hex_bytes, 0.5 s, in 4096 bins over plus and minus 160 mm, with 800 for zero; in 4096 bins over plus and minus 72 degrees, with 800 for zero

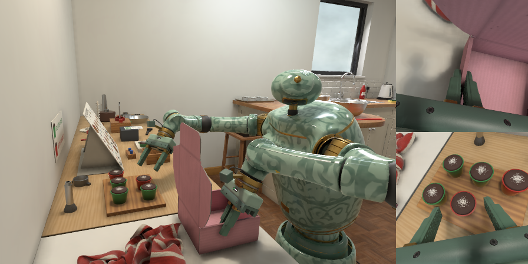R -176 349 911, -40 71 -58, -83 0 56, 74. L 76 390 580, -43 89 -17, -36 0 93, 6. Base. Camera 448, 1 23 97, 100 -3 0

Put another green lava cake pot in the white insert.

A004E79F687280678D4EB800800800800800800F0E800800800
